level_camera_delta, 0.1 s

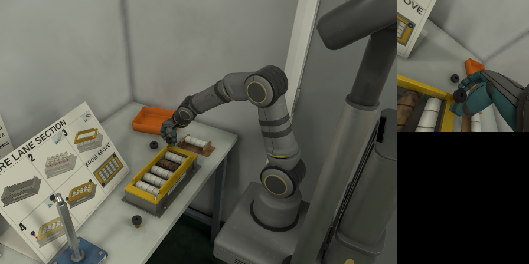R -88 730 970, 0 100 -1, -62 1 79, 35, tips 13 15 105, 21 63 106, 5 63 105. Base. Camera 1582, 2 58 82, 100 -3 0

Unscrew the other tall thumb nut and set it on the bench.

R499498502501553499500t500500500i500500500m500500500 B500500500
